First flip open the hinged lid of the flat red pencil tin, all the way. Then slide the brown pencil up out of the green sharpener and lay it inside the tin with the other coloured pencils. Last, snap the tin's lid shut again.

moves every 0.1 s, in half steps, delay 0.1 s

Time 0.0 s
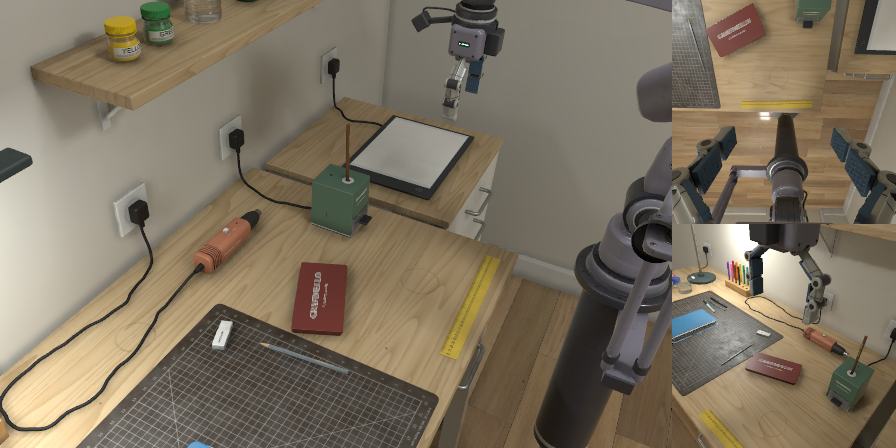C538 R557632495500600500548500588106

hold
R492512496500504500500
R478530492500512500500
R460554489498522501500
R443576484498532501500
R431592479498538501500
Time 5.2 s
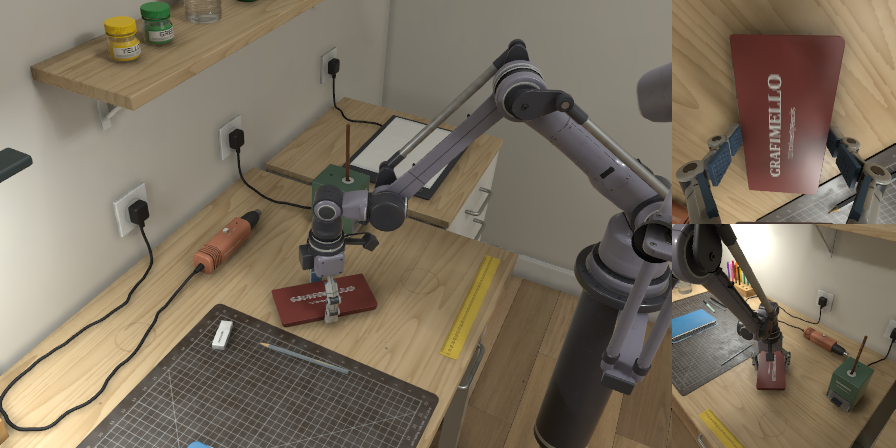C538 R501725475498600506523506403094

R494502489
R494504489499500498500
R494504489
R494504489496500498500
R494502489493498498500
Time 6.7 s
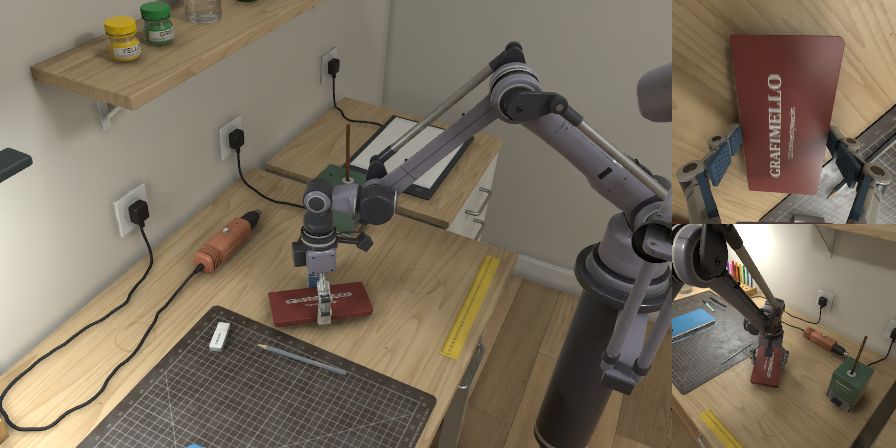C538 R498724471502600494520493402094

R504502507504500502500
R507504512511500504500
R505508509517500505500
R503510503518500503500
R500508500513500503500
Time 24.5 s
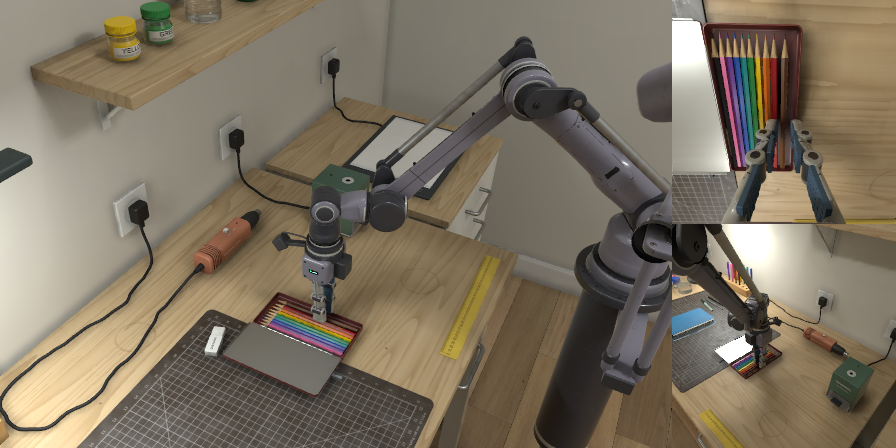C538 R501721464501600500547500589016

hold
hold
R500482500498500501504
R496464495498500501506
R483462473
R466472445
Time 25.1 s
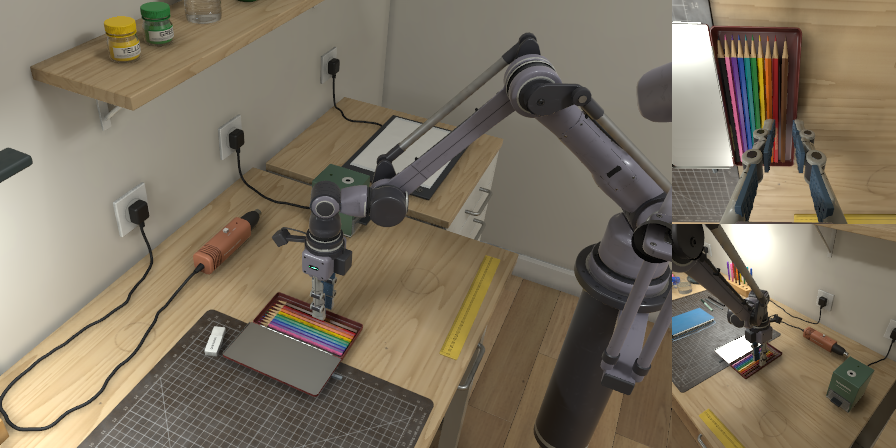C538 R500716463500600500547500588022

R455486429
R451498421
R451504418
R450506420
R451506421
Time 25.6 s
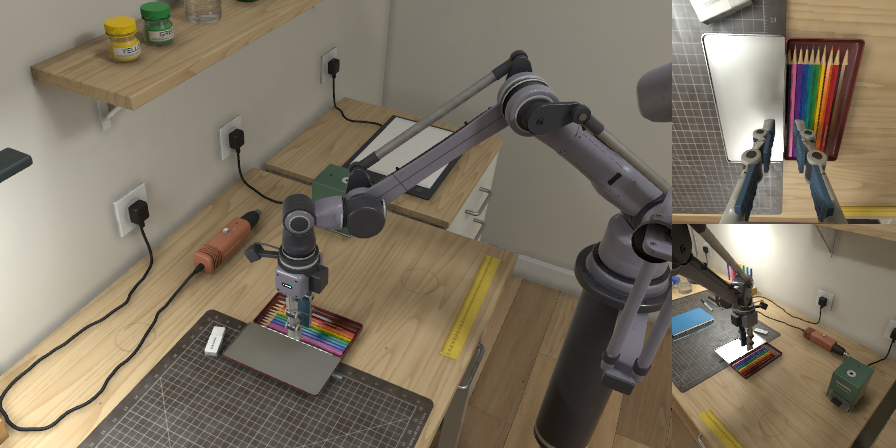C538 R488714443500600500546500589022

R455504426
R465504441
R476502461
R486502480
hold
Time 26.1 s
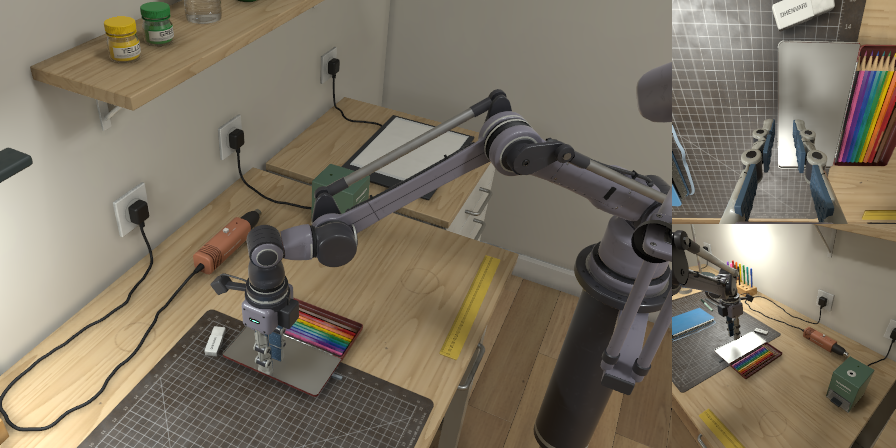C538 R478715428500600500546500589022

R500500500
hold
R500502500500500500496
R498516501502500499500
R497530503
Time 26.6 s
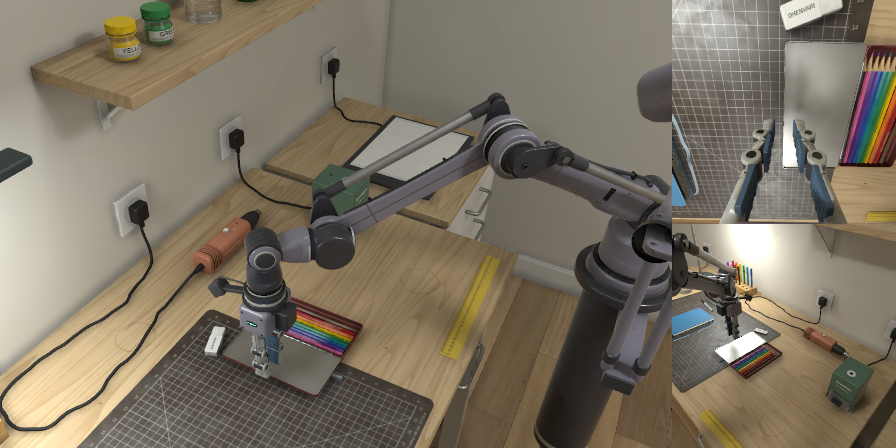C538 R477716427500600500547500589018

R497532503
R498526501
R500514500
hold
R500502500501500502482
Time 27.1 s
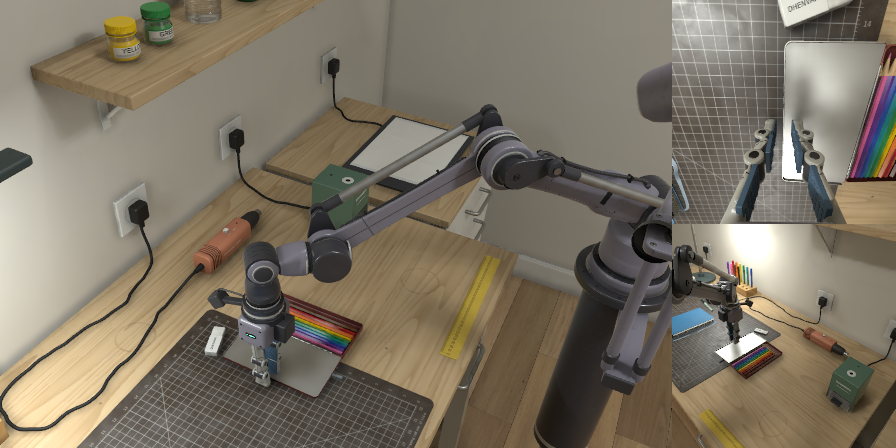C538 R477721428501600500547499589018

hold
R500500500500500500500
hold
hold
hold
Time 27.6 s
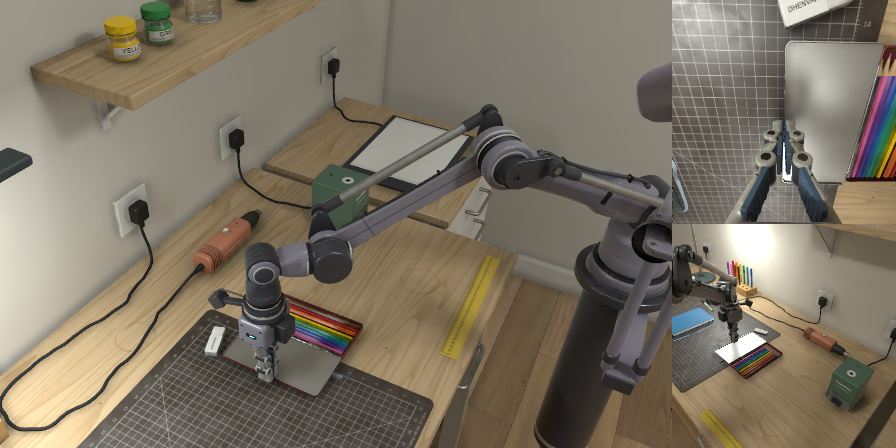C538 R477721428500600501546499589000

R502486506484500508500
R504470512465500518500
R508458519452500524500
R511454522447500527500
R512456527445500527500
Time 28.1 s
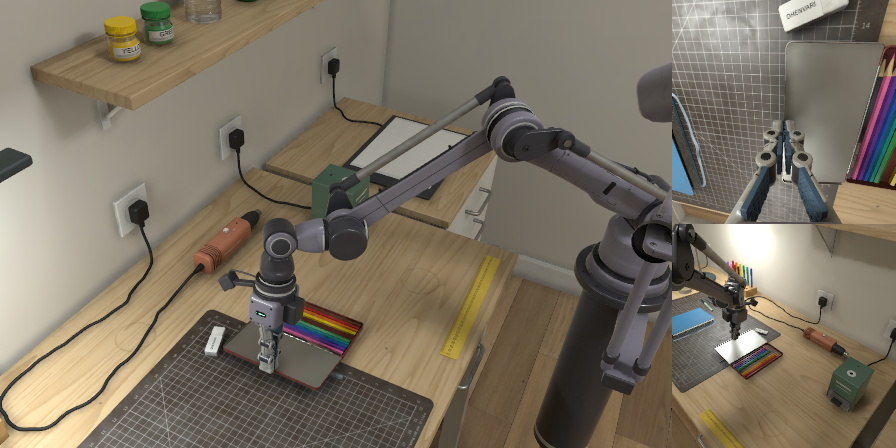C538 R479714431484594470544534583000

R514458530443500528500
R518462535443500528500
R519468539443500528500
R520474540443500528500
R523478544443500528500
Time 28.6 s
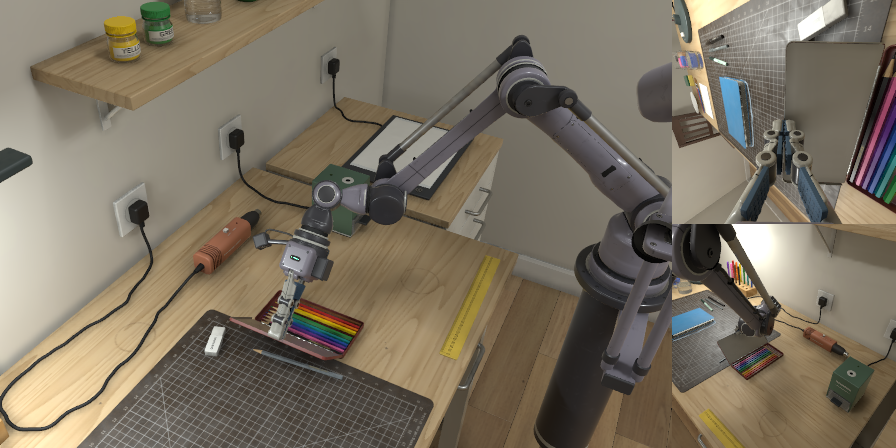C538 R483705439464563432530577556000

R524486545444498530500
R525492544447498527500
R522498539455498524500
R518502532465500518510
R511504517482500510506
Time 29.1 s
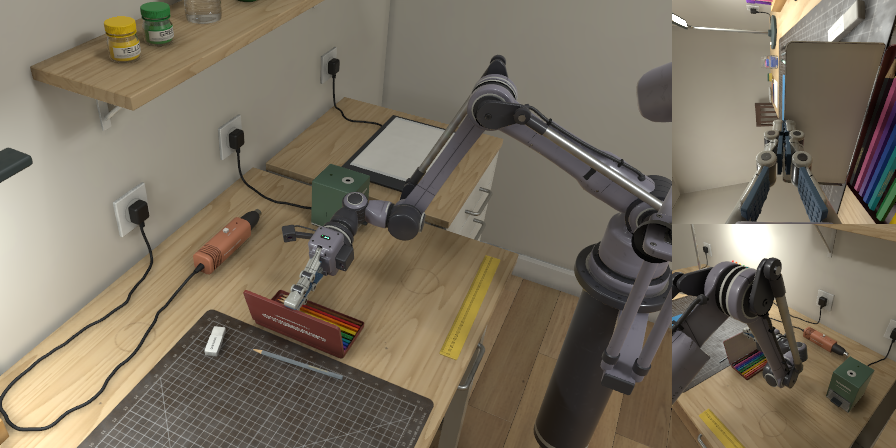C538 R489701450453514413506599512000

hold
hold
hold
R499502498
R499500498503500497518
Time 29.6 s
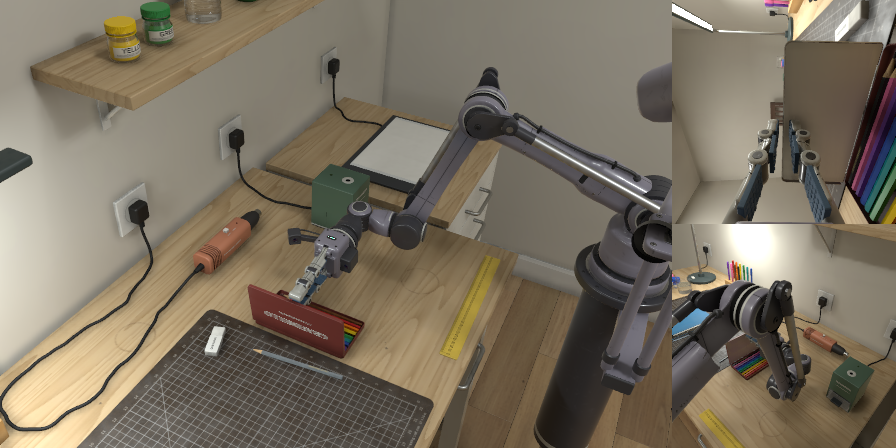C538 R490702451453509412504600508012

R500500500516500492500
R497500500530500483530
R495504494542500476500
R494506489551500474507
R495510491554500471500
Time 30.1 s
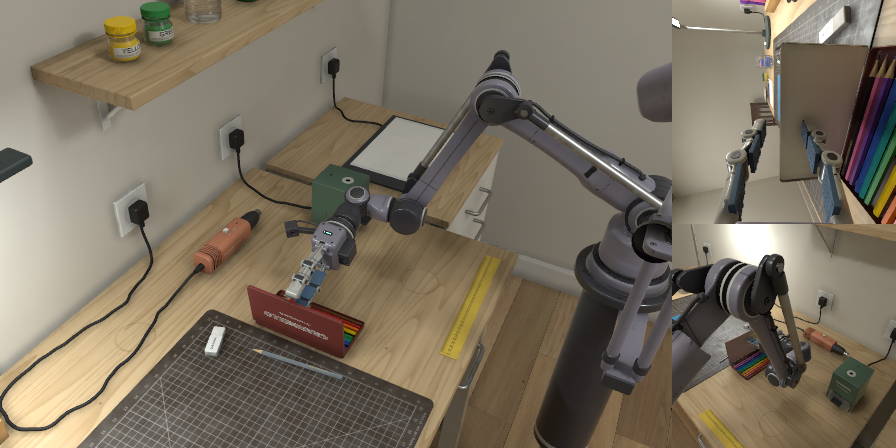C538 R489702450456536418517593532047

R497514497556500470495
R501512504558500470500
R506508513555500473490
R514502527549500475500
R520500538544502477494
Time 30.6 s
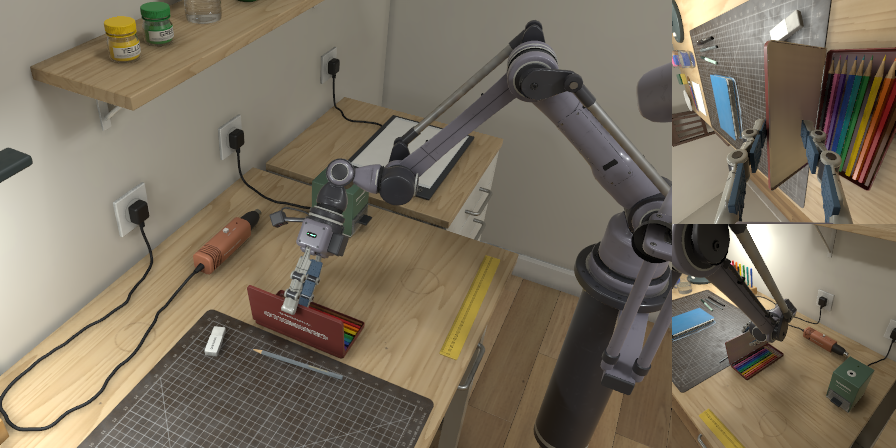C538 R490705452473581448537559572040

R523500544538502480500
R521504542531500485510
R518520532524500488500
R512536521518500490523
R507544515512500493500
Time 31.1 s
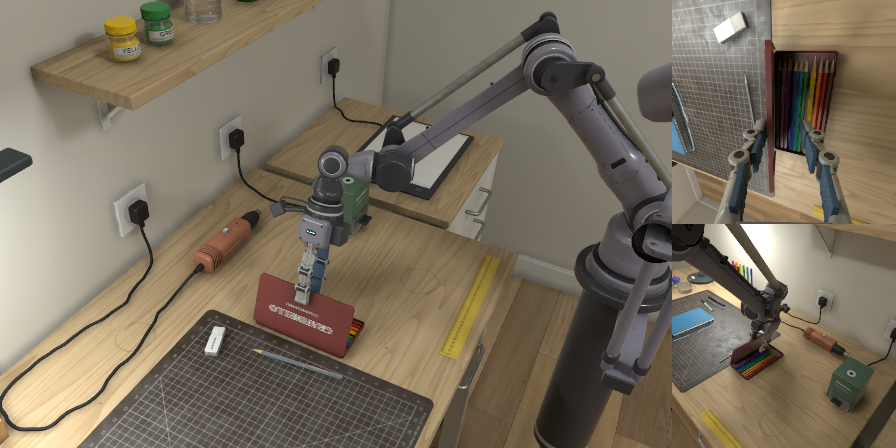C538 R495708462486596474545529585047

R505544509507500496515
R504538505505500496500
R503530503503500497514
R500522500503500497500
R500516500504500499513
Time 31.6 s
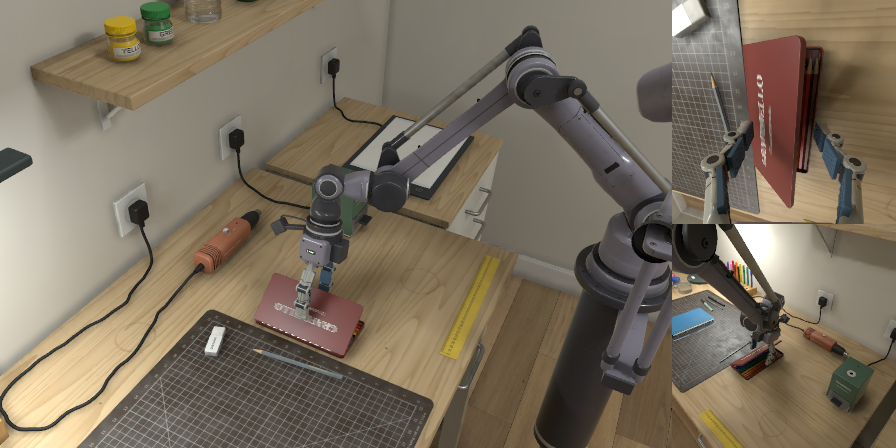C538 R496717464489597480546523586083

R503508503506500498500
R502500506507500496509
R501480502506500495500
R498466494506500495505
R490478482513500494500
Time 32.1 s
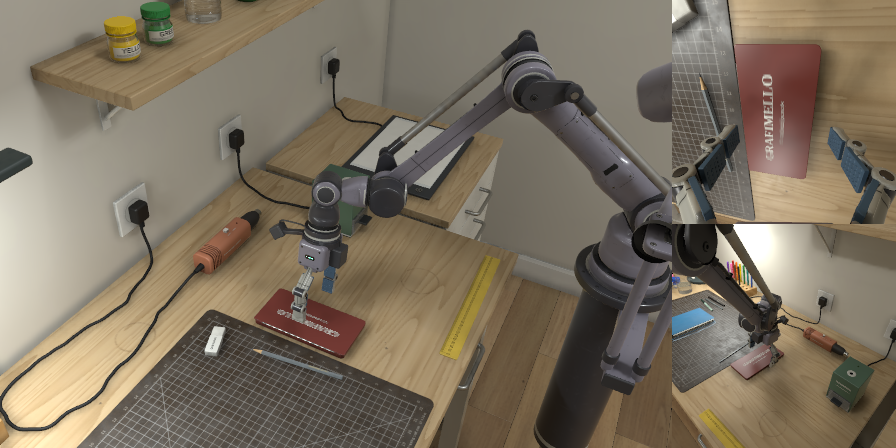C538 R496716464493599485546516587103

R486496473518500493500
R489502478513500494500
hold
hold
hold
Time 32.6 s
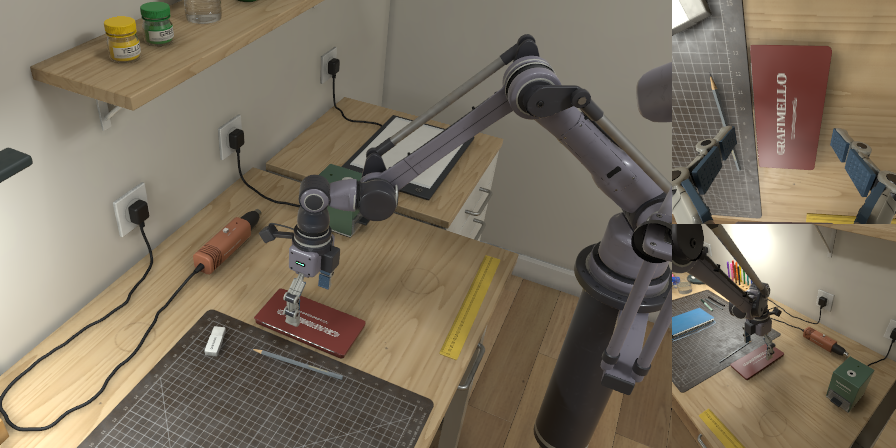C538 R494715460497600495547506588106

R500516500
R501532502
R501538502
R501538502
R501532502
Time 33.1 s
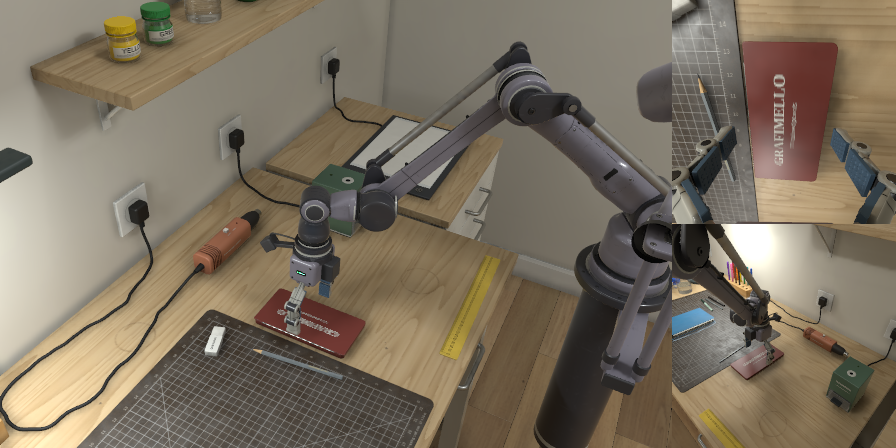C538 R494722460497600495547506588106

R501526502
R500514500
hold
R500500500
R500500500499500498474
hold
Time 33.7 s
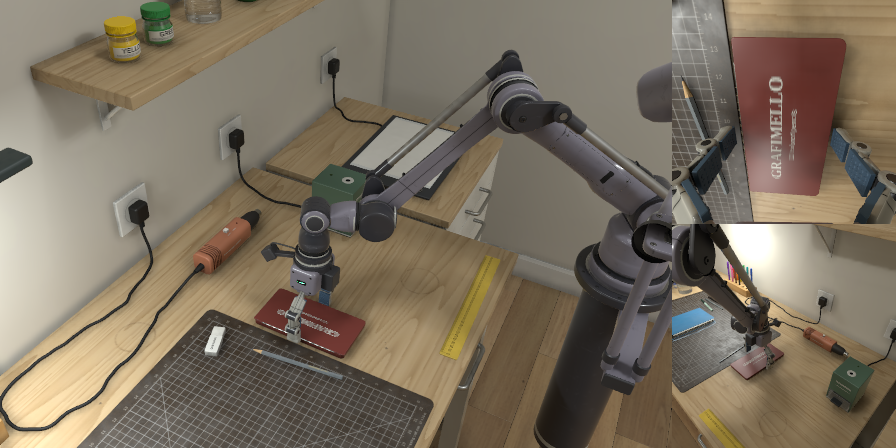C538 R494726460497600494547506588106

R500500500500500500500
hold
hold
hold
hold
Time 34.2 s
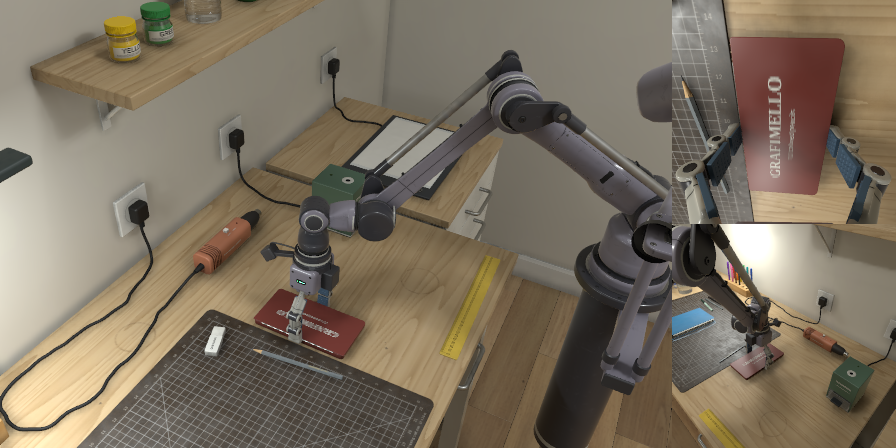C538 R494725460497600494547506588094

hold
R506500513500516500500
R510500525500532500500
R511500532500542500500
R511500532500546500500
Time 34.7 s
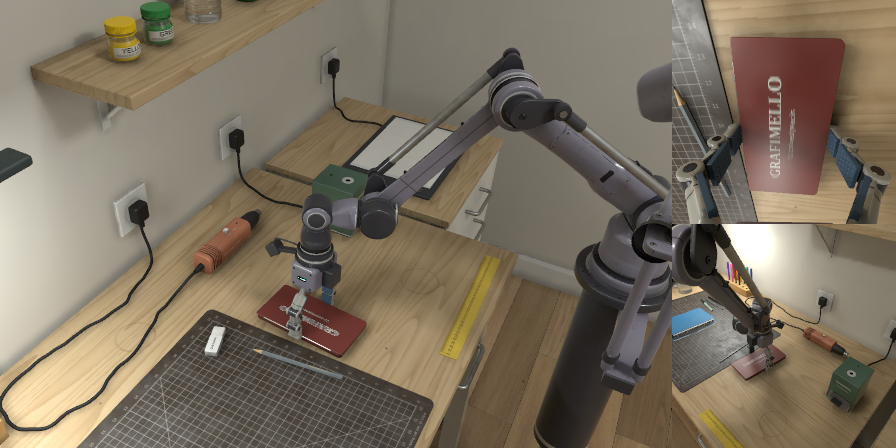C538 R496725464496600495560506580094

R510500531500548500500
R509500526500546500500
R509500524500546500500
R506500521502548499500
R504500517502548499500
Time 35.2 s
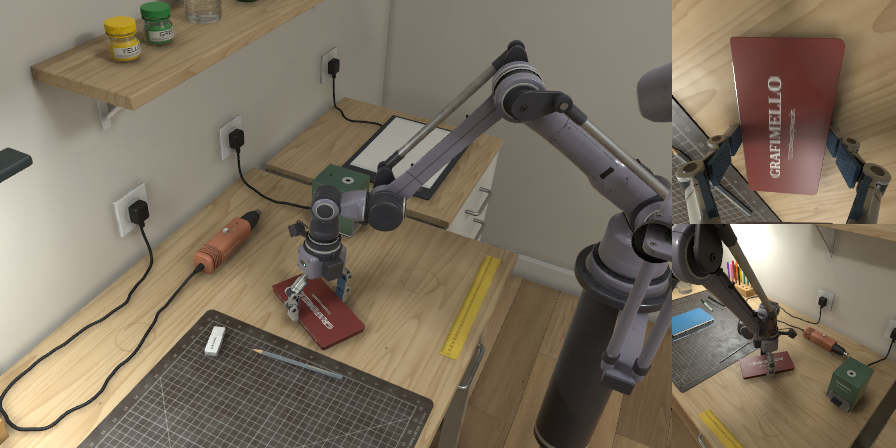C538 R498725471494600497588506547094

R503500516500548500500
R503500516500548500500
R501500514500546500500
R503500513502540499500
R504500515502532499512
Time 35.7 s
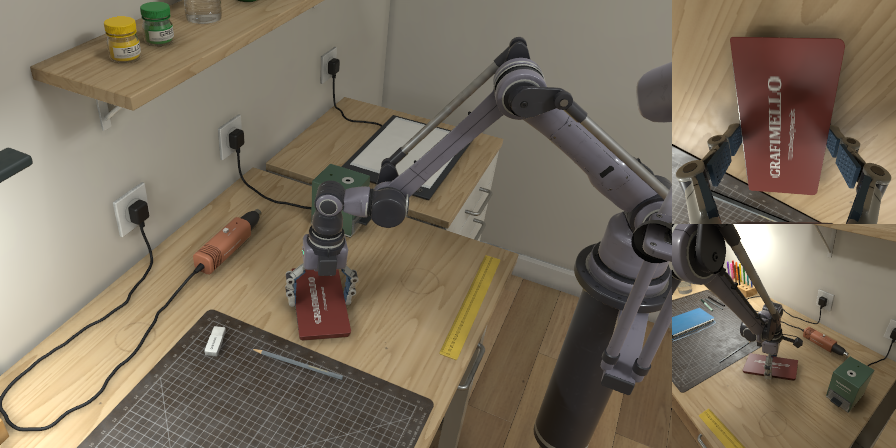C538 R499725475494600499600506505094

R503500510500520500500
hold
R500500500
hold
hold
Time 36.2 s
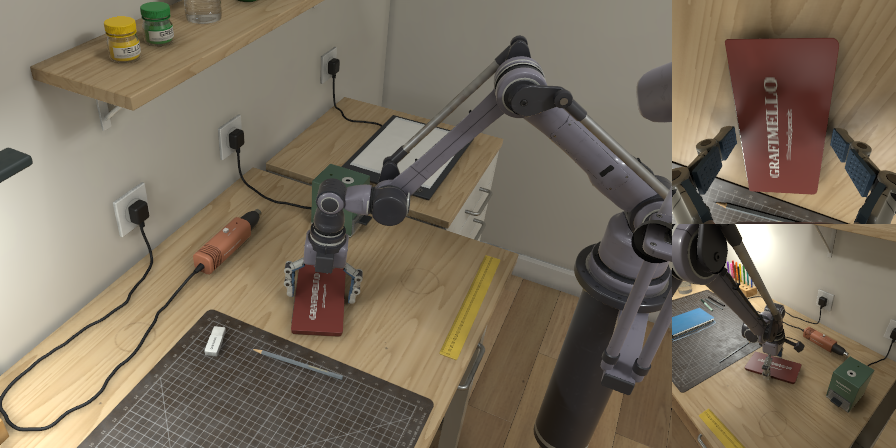C538 R500725477494600500600506492106

hold
R500480500
R500454500
R500430500
R500414500
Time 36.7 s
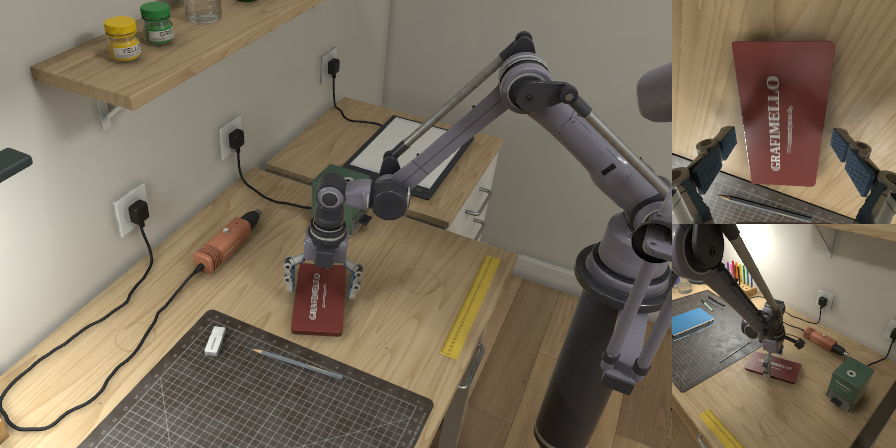C538 R500719477494600500600506493106

R500408500
R500410500
R500428500
R500450500
R498474501
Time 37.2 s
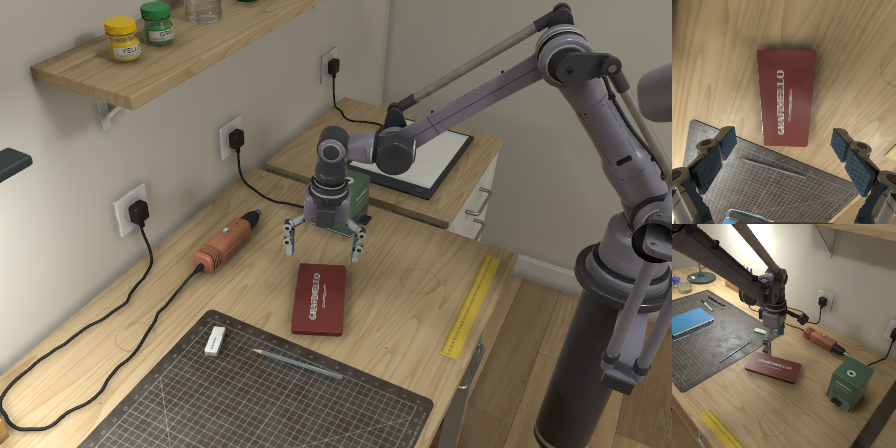C538 R500697477494600500600506493106

hold
R500500500
hold
hold
hold
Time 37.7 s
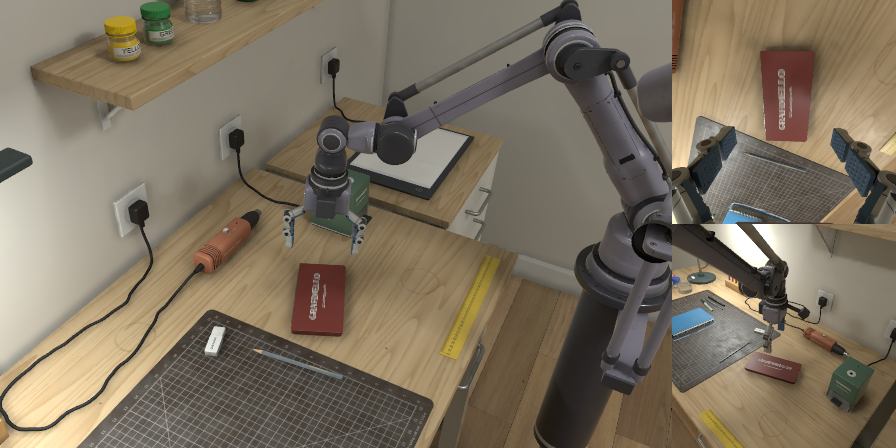C538 R500695477494600500600506493106

hold
hold
hold
hold
hold
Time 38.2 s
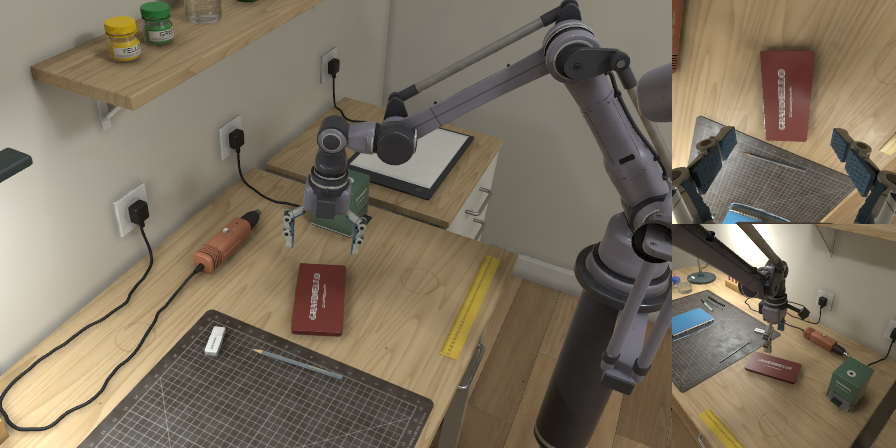C538 R500695477494600500600506493106

done
